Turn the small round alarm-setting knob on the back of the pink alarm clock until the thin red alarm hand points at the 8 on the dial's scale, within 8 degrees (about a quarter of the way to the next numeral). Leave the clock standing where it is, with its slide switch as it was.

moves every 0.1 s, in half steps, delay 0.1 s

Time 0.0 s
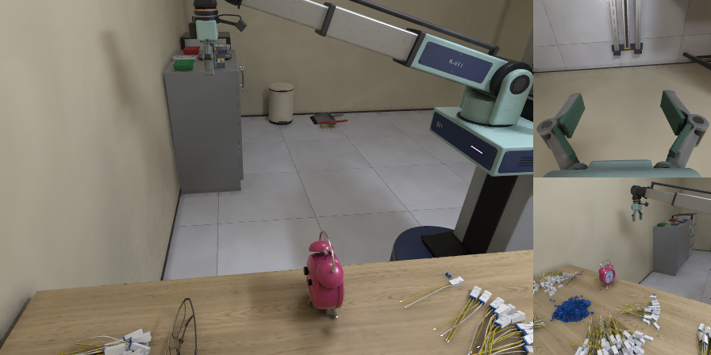C529 R460551495500600500509500400096e484501497

hold
R514502493500506500500
R533506483500514500500
R563512468500524500500
R589518456500534500500
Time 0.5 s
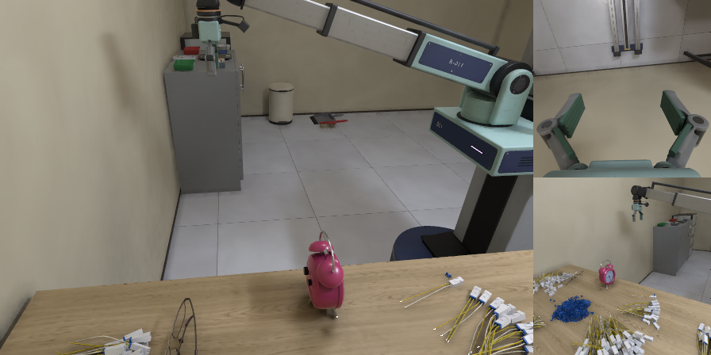C529 R463552494500600500505500400096e486502496

R607522448500542500500
R615522444500546500500
R617522444500546500500
R617522442500546500500
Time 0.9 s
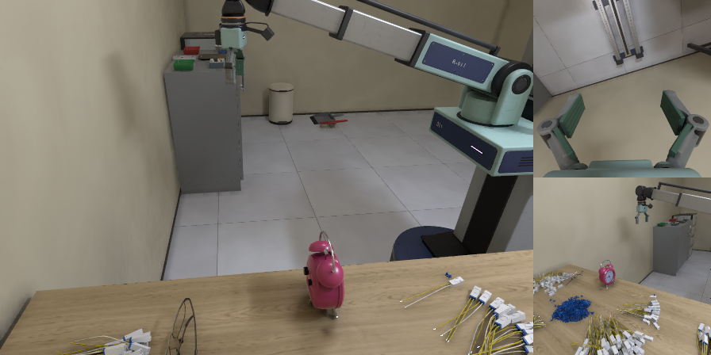C529 R481555485500600500481500402096e502505490

R617524442500546500500
R615524442498546500500
R615524442498548500500
R615522442499548498500
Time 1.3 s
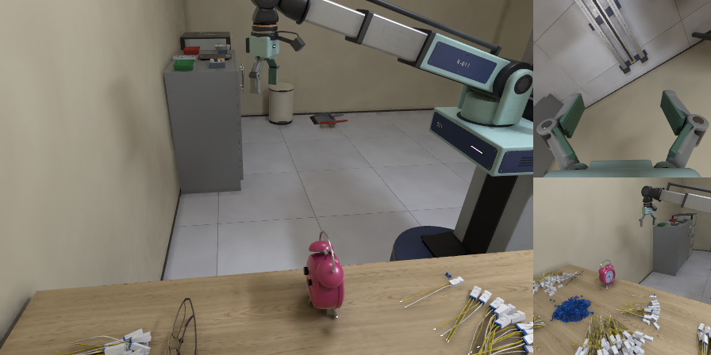C529 R501559476499600500455500411096e522509482

R617522442500546498500
R617524444500546498500
R617524444500546500500
R615524444498546500500
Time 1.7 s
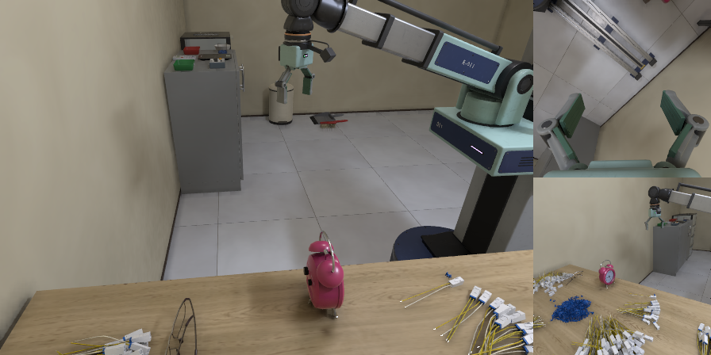C529 R521563466500600500432500427096e541513474

R606522448498542500500
R591518454498536500500
R571514464500528500500
R554510474500522500500
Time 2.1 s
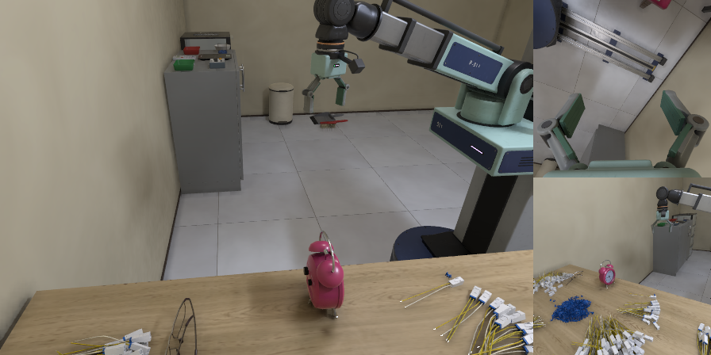C529 R537566459500600500418500443096e559517467

R533506483500514498500
R518504492
hold
hold
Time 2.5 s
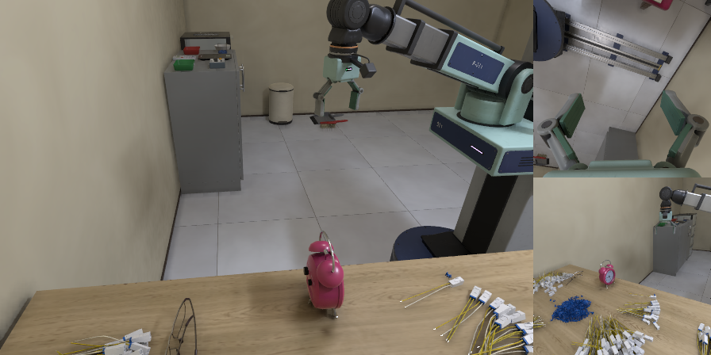C529 R544568455500600500412500452096e566519465

R500500500
hold
hold
B502500503
B506500509
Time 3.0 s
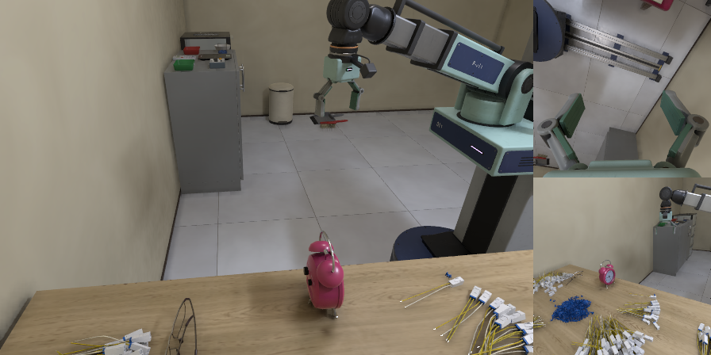C529 R544568455500600500412500452096e566519464

B511500515
B516500521
B520500526
B525500532
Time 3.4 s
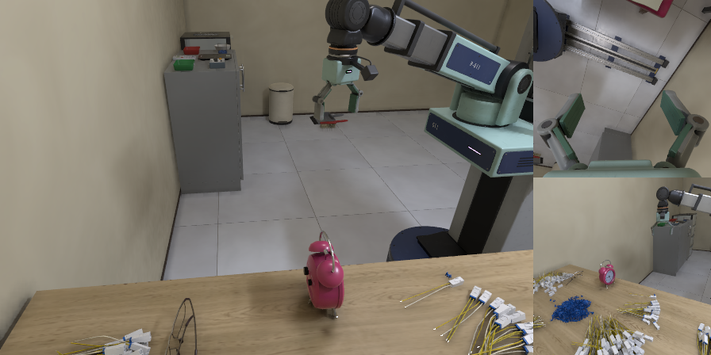C529 R542568447500600500415500448096e564519459

B529499538
B534498543
B539497547
B543495552
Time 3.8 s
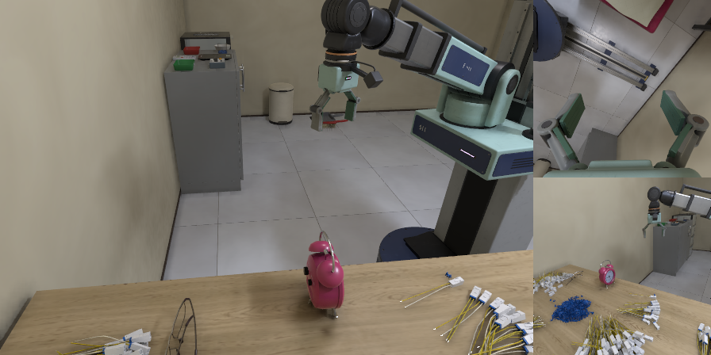C529 R538568430500600500421500438096e558519445

B547492556
B551489560
B556486564
B559483567
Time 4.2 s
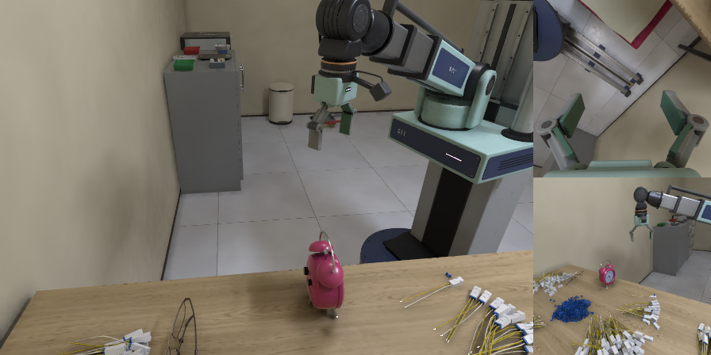C529 R532568406500600501433500426096e551519425

B561479570
B563474572
B564470574
B564466575
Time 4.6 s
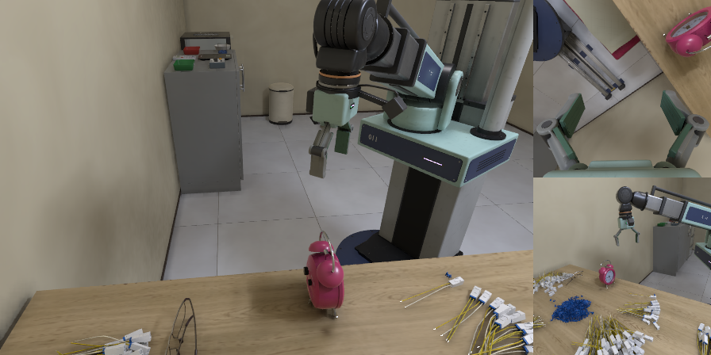C529 R528568381500600501450500413096e543519402

B563461576
B562457577
B560453577
B556450576
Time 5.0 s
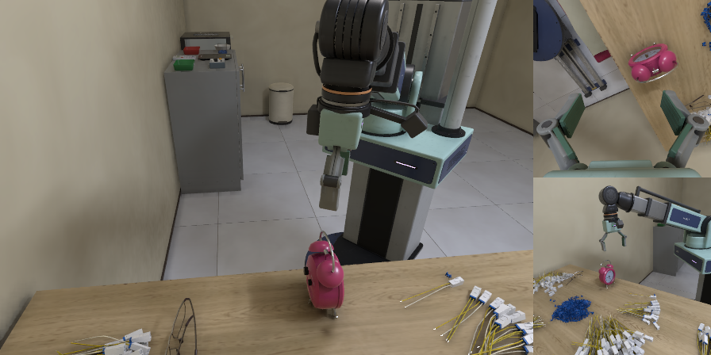C529 R527568359500600501471501404096e537519383

B552449575
B548448574
B543446573
B538446570
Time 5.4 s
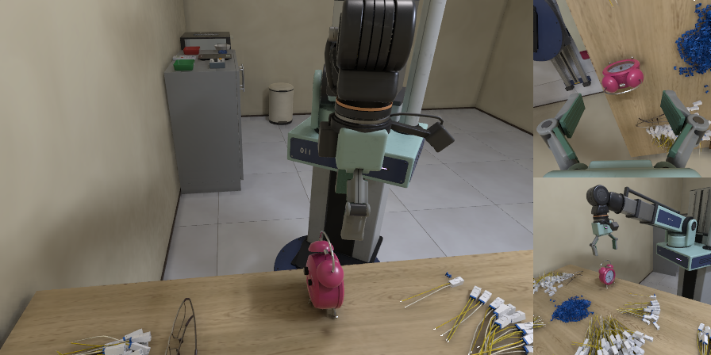C529 R529568345500600501493501400096e533519369

B533448567
B529450564
B524452561
B520455557
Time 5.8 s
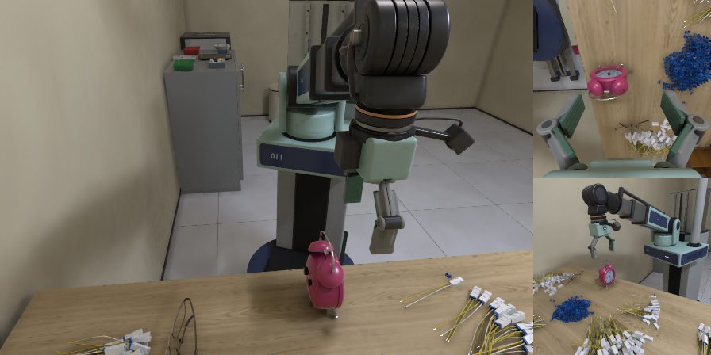C529 R534568339500600500513500401096e533519363

B516458553
B513462548
B511467543
B508471538
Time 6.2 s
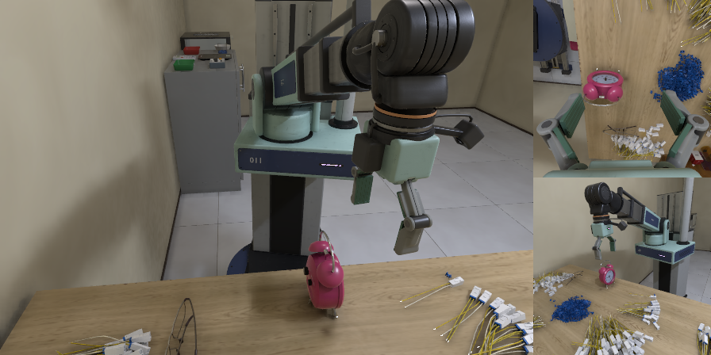C529 R539568339500600500528500404096e534519362

B505475533
B504479527
B503484521
B502489516
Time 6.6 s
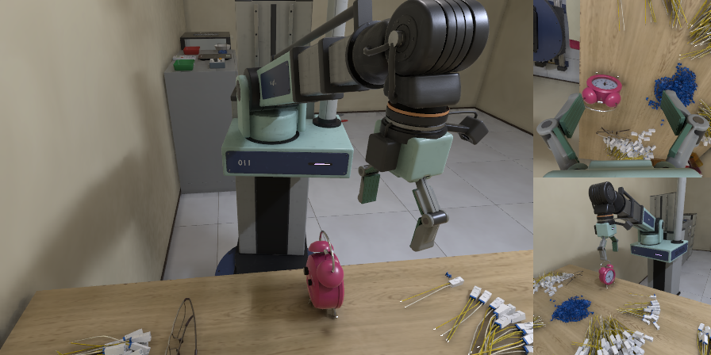C529 R543568341500600500537500407096e536519364

B501493510
hold
hold
hold
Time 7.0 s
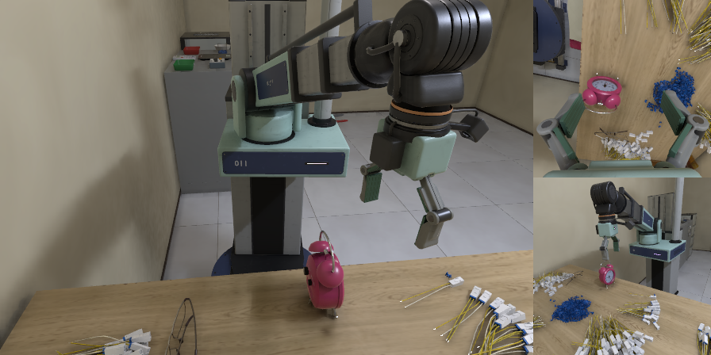C529 R544568342500600500539500408096e537519364

hold
hold
R485498502502502492500
R468496506502502482460
R444494511505504470460
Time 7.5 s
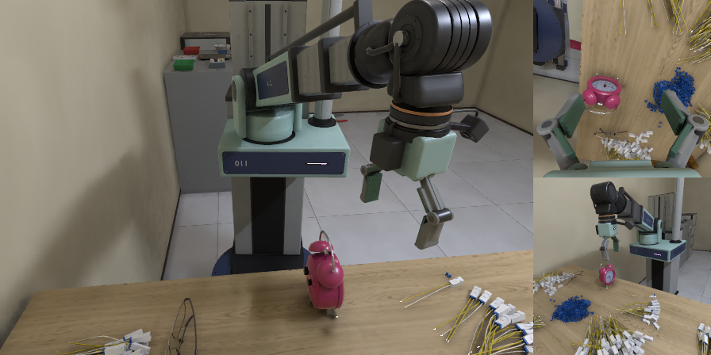C529 R543568342501600501539500408096e536519364

R429492513505506462460
R418494515506508458500
R414496514507508456460
R414502516509508455460
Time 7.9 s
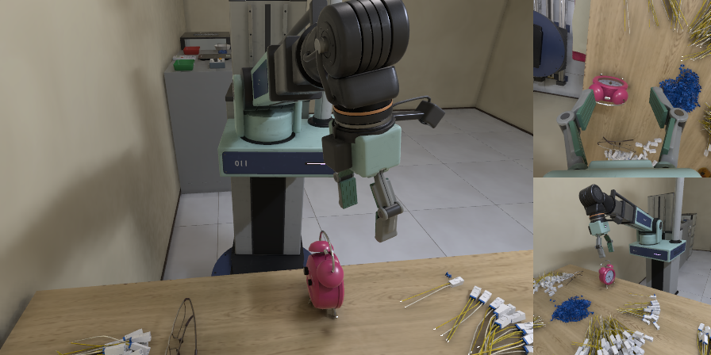C529 R532567344520598503536496407060e517519365

R416506514509508455461
R418516515509508455500
R421526513507508456500
R424538514507508456500
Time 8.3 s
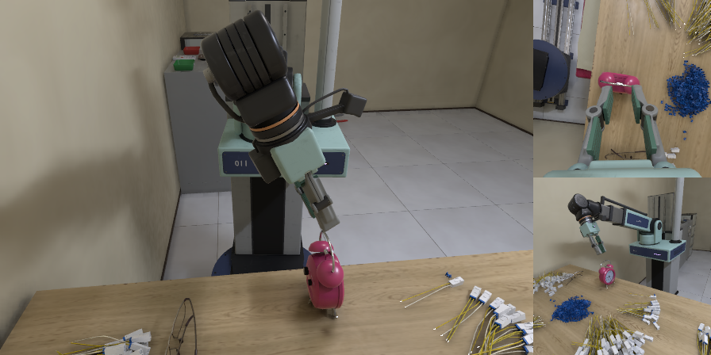C529 R518567346546589507529492405017e493524366

R433548514507508456500
R446560511507506456500
R456570510507506456500
R471578507509506455500
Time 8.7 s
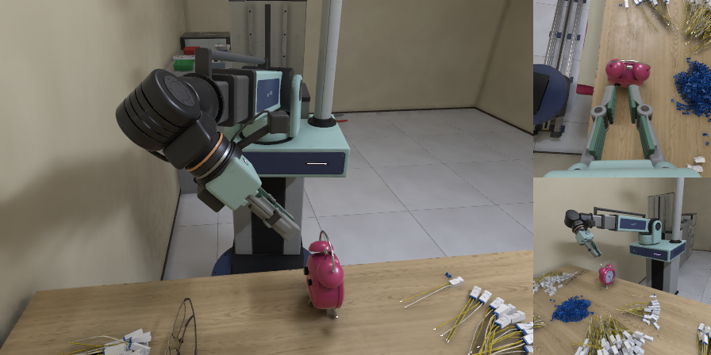C529 R506575348568573508523489403017e473538368

R482582506509508457500
R493574502507508463500
R498562501506506468500
R502546500504504476500
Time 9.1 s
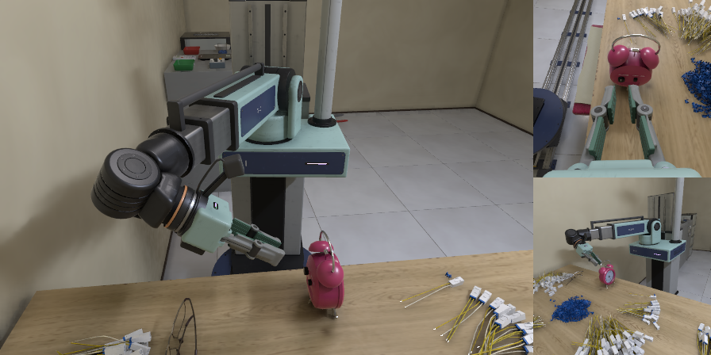C529 R502588349584553508516489402017e462558368

R502534500502502484500
R502520500500502490500
hold
hold
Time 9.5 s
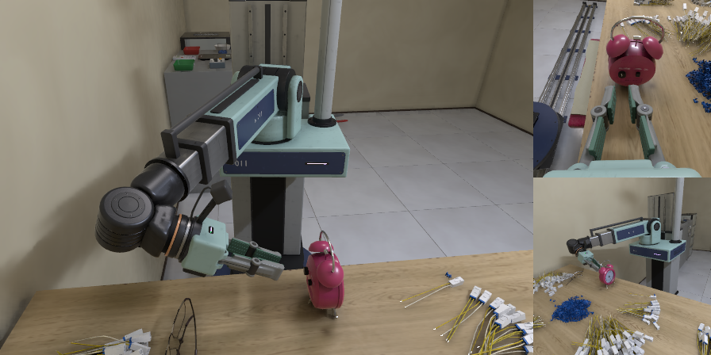C529 R503595349590542507513489401017e460569369

hold
R514506501
R526512502
R538516503
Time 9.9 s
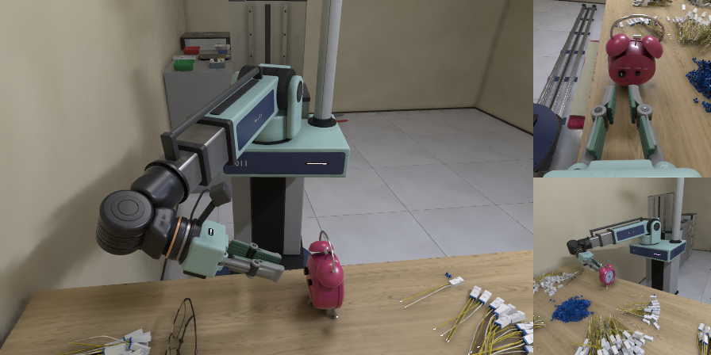C529 R503595349591542507512489401017e460569369

R542518504
R538516503
R530512503
R520508501
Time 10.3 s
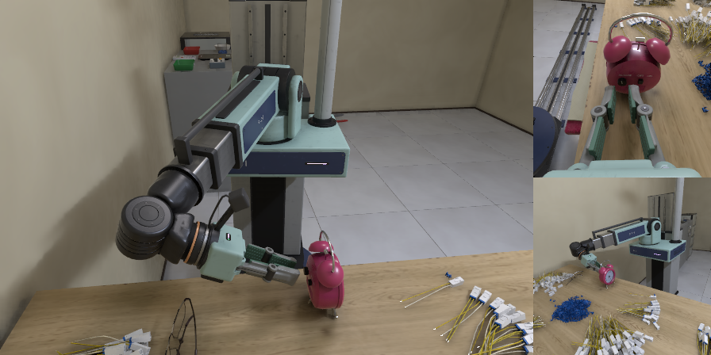C529 R510598350591542507512489401017e466572370

R512506501
hold
hold
hold
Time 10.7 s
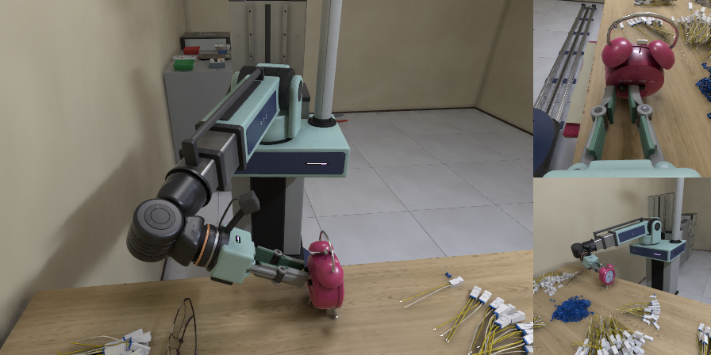C529 R513600350591542507512489401017e468573370

R500500500500500500492
hold
hold
hold
hold
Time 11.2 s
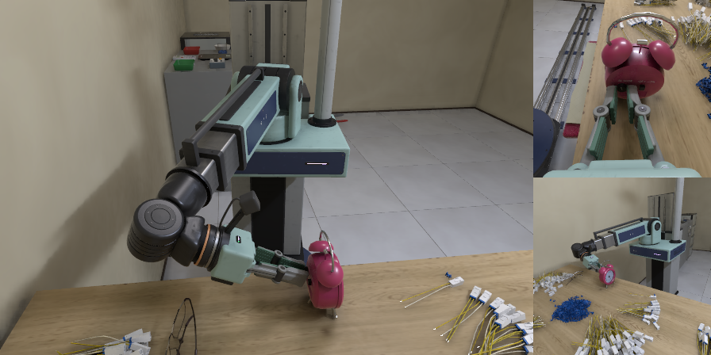C529 R513600350591542507512489401013e468573370

hold
hold
R500500500492500500500
R500500500480500499500
R500500500468500496500
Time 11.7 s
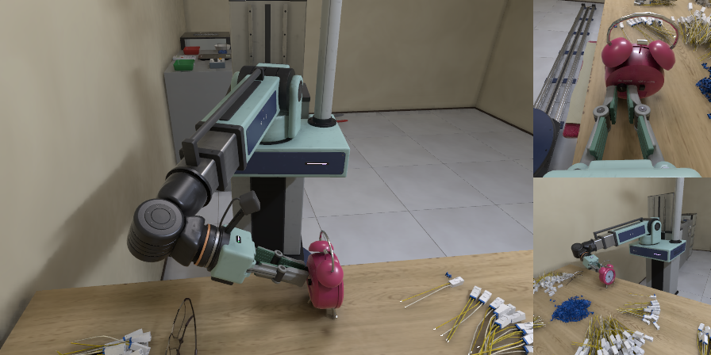C529 R513600350591542506512488401013e468573370

R500500500462500497500
R500500500460500496500
R500500498458500496500
R500500500458500496500
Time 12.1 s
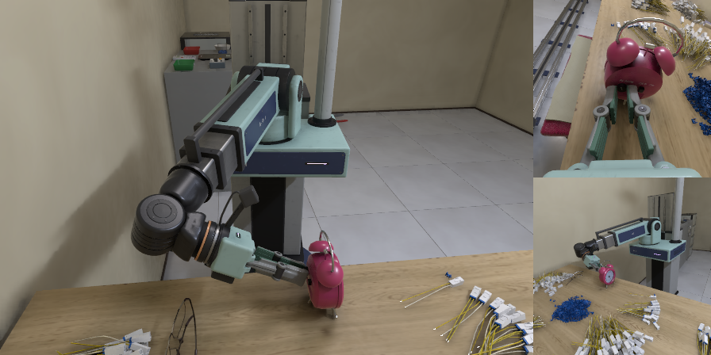C529 R513600350592540498512468406013e468573375

R500500498458500496500
R500500500458500496500
R500500500456500495500
R500500500456500495500
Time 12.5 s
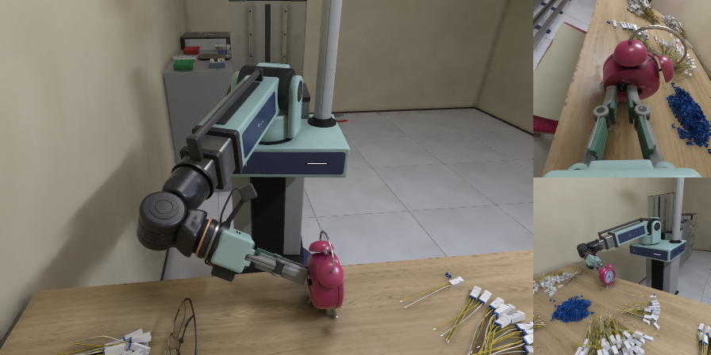C529 R513600350593536489511446417013e468575380

R500500500458500496500
R500500498464500495500
R500500500470500497500
hold
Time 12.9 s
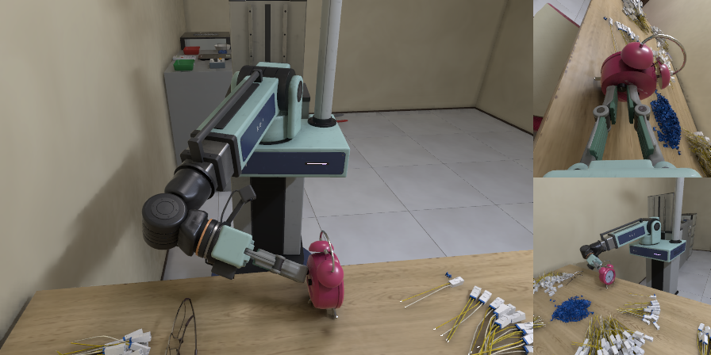C529 R513600350594529481509427433013e467578384

hold
R500500500498500500500
hold
hold
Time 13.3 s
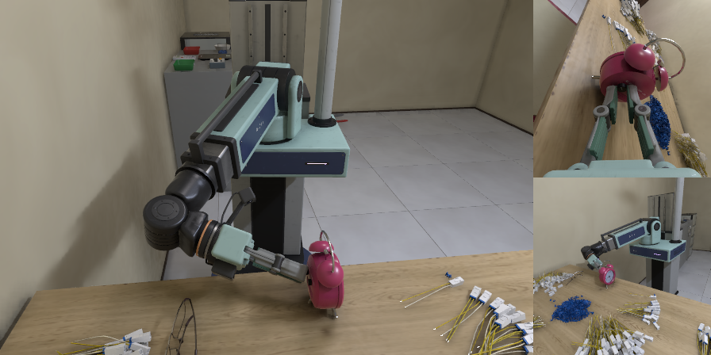C529 R513599350594526478508421439013e467579385

R500500500500500500514
R500500500500500500504
hold
hold
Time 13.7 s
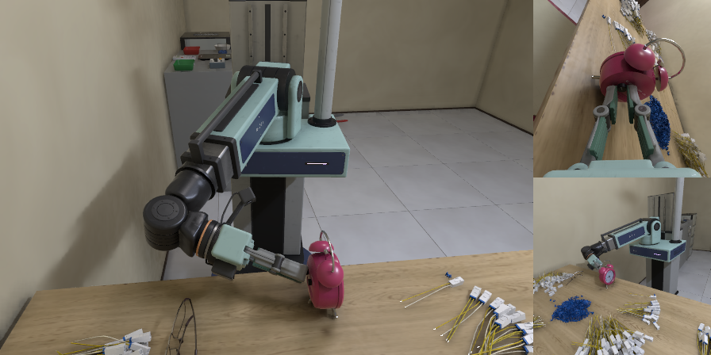C529 R513599350594526478508421439013e467579385

hold
hold
R498498500
R483488504501502502500
R465474508504504509500
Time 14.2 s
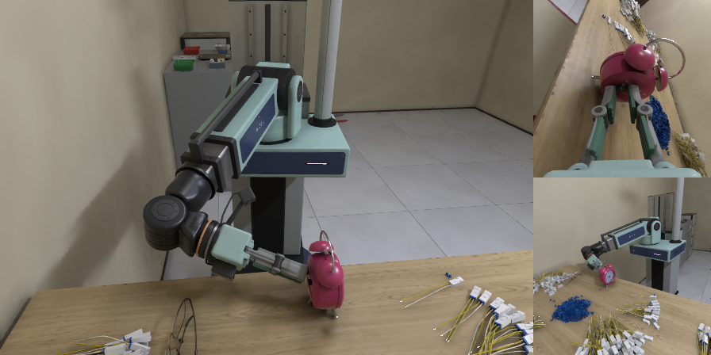C529 R513599350594526478508421439017e467579385

R454450511512508519500
R453432513518512529540
R464416512521516534540
R479408511522518536540
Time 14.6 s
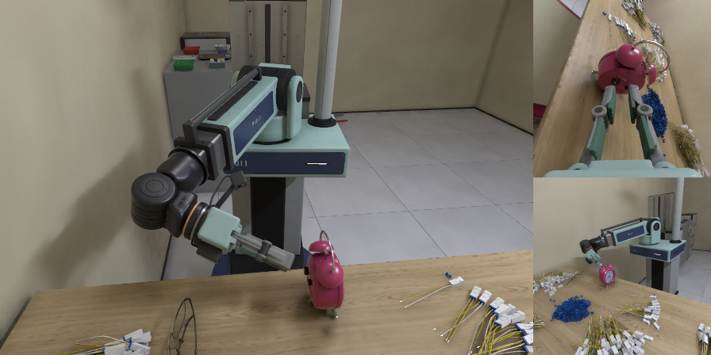C529 R506592351590536476513426434017e464569388

R501404506522518536540
R522406503522518536540
R545416501522518536531
R565430497522518536500
